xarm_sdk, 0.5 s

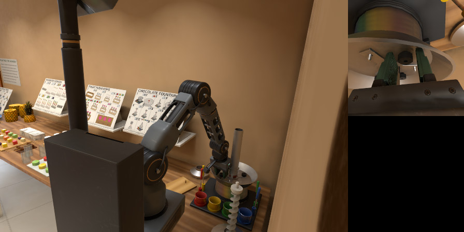R 518 -169 136, 30 -9 -95, 29 96 0, 35. Base. Camera -481 -359 727, 86 42 -28, 44 -90 4
arm.set_servo_cartesian([517.7, -168.9, 135.9, 179.9, 18.3, 163.3])
arm.set_gripper_position(318)
base.move(0.0, 0.0, 0.0)

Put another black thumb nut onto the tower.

arm.set_servo_cartesian([517.2, -168.6, 134.9, 179.9, 18.3, 163.4])
arm.set_gripper_position(155)
base.move(-0.1, 0.0, 0.0)
